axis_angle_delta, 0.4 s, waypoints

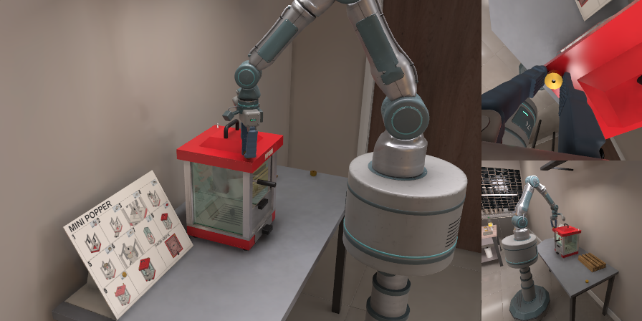R 435 229 366, 1 1 -100, 81 -59 0, 27. Base. Camera -487 1380 959, 59 -71 -39, -77 -64 0

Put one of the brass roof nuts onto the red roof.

position: -0.2 -0.1 0.0; rotation: -0.02 0.03 -1.00 8.9; gripper: 0.0
base: 0.0 0.0 0.0
